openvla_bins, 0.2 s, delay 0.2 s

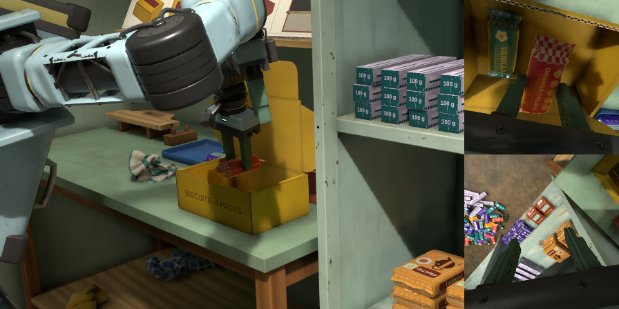R 49 -70 1141, 23 94 26, -9 -24 97, 60. L 14 14 1483, 12 89 44, -65 -27 71, 42. Base. Camera 521, -6 -96 -26

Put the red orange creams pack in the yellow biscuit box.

128 128 128 128 128 128 139 129 147 134 128 128 128 88 128 128 128
